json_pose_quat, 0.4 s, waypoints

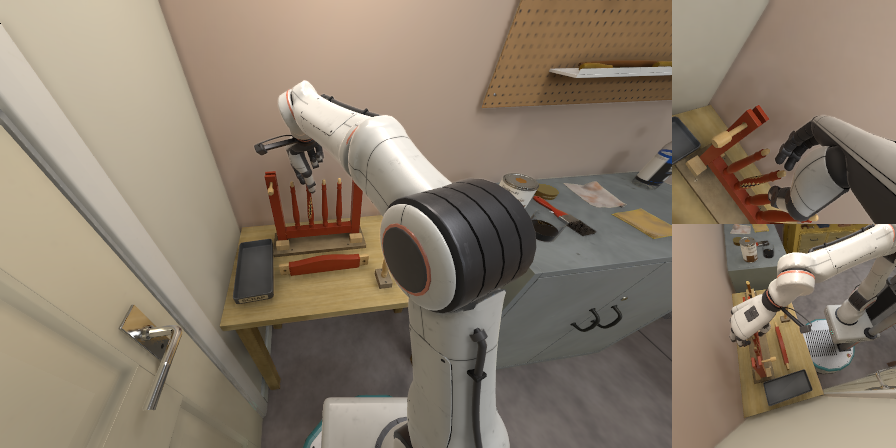R 691 245 272, 7 -19 -98, 93 37 0, 37, tips 21 37 177, 34 96 178, 9 96 178, -14 57 94, -30 55 84. Base. Head 0 41. Camera 26 157 680, 75 0 -66, 0 -100 0
{"arm": {"position": [0.691, 0.245, 0.272], "rotation": [0.082, 0.560, 0.823, -0.058], "gripper": 0.037, "thumb": [0.021, 0.037, 0.177], "index": [0.034, 0.096, 0.178], "middle": [0.009, 0.096, 0.178], "ring": [-0.014, 0.057, 0.094], "little": [-0.030, 0.055, 0.084]}, "base": [0.000, 0.000, 0.000], "head": [0.000, 0.718]}

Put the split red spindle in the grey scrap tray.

{"arm": {"position": [0.691, 0.245, 0.269], "rotation": [0.083, 0.560, 0.822, -0.057], "gripper": 0.035, "thumb": [0.021, 0.040, 0.177], "index": [0.034, 0.094, 0.178], "middle": [0.009, 0.094, 0.178], "little": [-0.030, 0.056, 0.084]}, "head": [-0.001, 0.718]}
